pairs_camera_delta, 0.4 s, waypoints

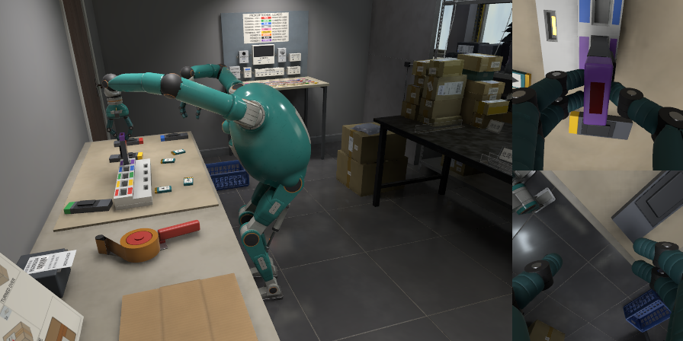R -366 -309 2069, 2 92 38, -91 -14 39, 65, tips 0 -42 145, 12 40 147, -12 41 146. L -586 -147 1606, 5 93 37, -96 15 -24, 15, tips 0 16 144, 12 -16 146, -12 -16 146. Base. Camera 637, -3 -92 -38

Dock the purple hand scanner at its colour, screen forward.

R: position x=+0 y=+0 z=+0 grip=+1 thumb thumb_x=+0 thumb_y=+0 thumb_z=+0 index index_x=+0 index_y=+0 index_z=+0 middle middle_x=+0 middle_y=+0 middle_z=+0 | L: position x=+0 y=+7 z=+3 rotation rx=+0.0 ry=+0.0 rz=+0.1 grip=-15 thumb thumb_x=+0 thumb_y=-27 thumb_z=-16 index index_x=+0 index_y=+22 index_z=-10 middle middle_x=+0 middle_y=+23 middle_z=-10 | base forward=+0 left=+0 turn_left=+0.0
